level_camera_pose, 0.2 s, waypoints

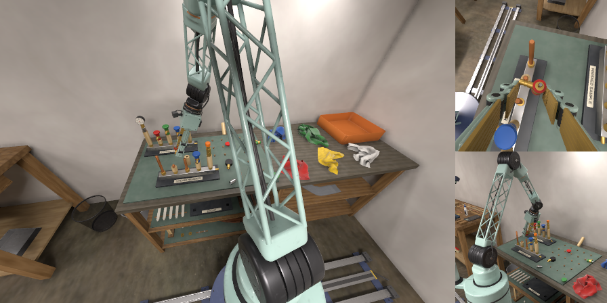R -269 551 642, -41 90 -16, -28 4 96, 53. Base. Head -45 41. Camera 766, 0 66 75, 100 0 0
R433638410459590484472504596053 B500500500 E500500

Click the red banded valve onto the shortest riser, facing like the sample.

R428641403457589484468501595043
